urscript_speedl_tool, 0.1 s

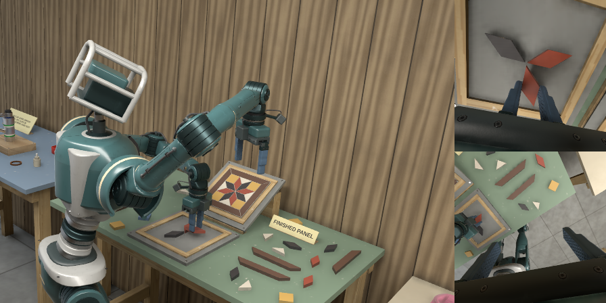R 105 522 1455, 0 100 0, 51 0 -86, 110. L -46 872 1716, 0 100 0, 62 0 79, 29. Base. Camera 923, 2 32 95, 100 -8 0

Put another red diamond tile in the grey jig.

speedl(in_tool([0.000, 0.000, 0.000, 0.00, 0.00, 0.00]), a=5) # right
rq_move(0) # right
speedl(in_tool([-0.002, 0.004, 0.031, 0.00, 0.00, 0.00]), a=5) # left
rq_move(195) # left
set_base([0.000, 0.000, 0.00])
